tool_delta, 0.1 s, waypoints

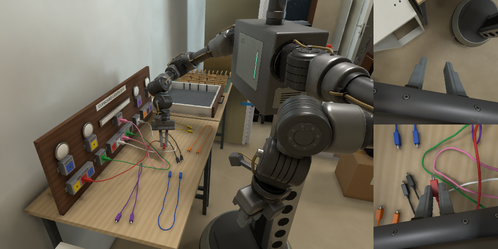R -112 672 1003, 2 91 -42, -100 0 -5, 12. L 145 470 397, -12 97 23, 87 0 49, 32. Base. Camera 1572, 0 49 87, 100 0 0

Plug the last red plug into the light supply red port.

R533527482482500539488 L500500500500500500500 B500500500
